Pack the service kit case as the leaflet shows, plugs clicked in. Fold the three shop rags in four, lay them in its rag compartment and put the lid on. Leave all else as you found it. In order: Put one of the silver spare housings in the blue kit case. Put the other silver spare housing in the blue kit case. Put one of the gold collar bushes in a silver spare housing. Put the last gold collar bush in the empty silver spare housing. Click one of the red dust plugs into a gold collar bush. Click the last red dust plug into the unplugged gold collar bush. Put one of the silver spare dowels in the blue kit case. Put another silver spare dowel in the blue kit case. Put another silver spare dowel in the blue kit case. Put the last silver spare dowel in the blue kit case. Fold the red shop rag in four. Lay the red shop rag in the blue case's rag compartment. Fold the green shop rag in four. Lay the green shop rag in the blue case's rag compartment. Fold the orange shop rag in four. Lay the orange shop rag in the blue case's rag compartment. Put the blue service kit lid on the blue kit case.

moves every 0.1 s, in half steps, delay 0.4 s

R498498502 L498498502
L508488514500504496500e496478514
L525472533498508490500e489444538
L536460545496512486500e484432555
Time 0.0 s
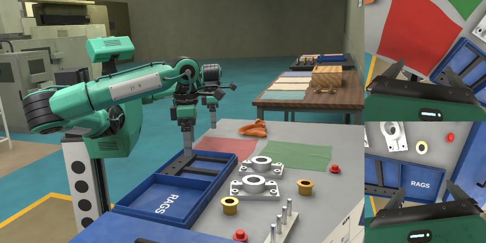C516 R501579467500600499492499400110e410541454 L528597585500600500492500400110e527565675

R496496504 L540458549496512486500e484450553
L540458547496512486500
L540460545496512486500
L540458545498512486500
L538458547498512486500
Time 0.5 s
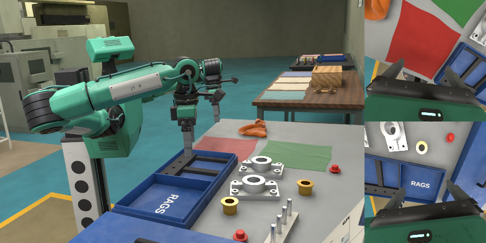C516 R501579467500600499492500400110e410541454 L534591592508600498485499401110e525555683

L538460547498512486500
L540460547496512486500
L538458545496512486500
L538458545498512486500
L538458545498512486500
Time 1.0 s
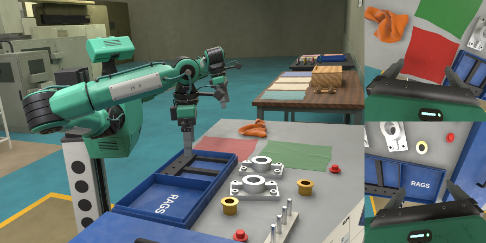C516 R501579467500600500492500400110e410541454 L546580604520598493473498404110e522550696

L538460545496514486500
L527470535498510490500
L511486518
L500496502500500498500
hold
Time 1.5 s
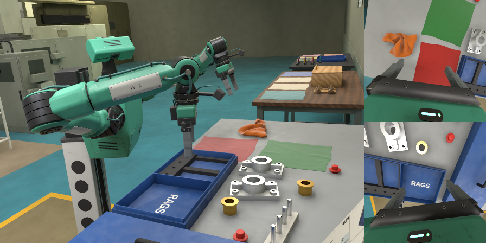C516 R501579467500600500492500400110e410541454 L557569616531594486461499408110e518549707

hold
hold
hold
L496498506
hold
